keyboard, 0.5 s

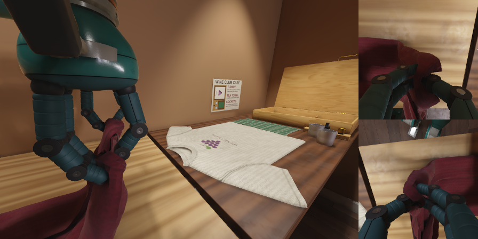R -89 86 127, -1 100 -1, -89 -1 -46, 0, tips 0 -8 145, 12 5 146, -12 5 147. L -178 86 286, 0 100 0, 89 0 46, 0, tips 0 10 145, 12 -5 147, -12 -5 147. Base. Head 0 14. Camera 288, 0 24 97, 100 0 0

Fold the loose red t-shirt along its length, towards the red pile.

B -23 43 0.0
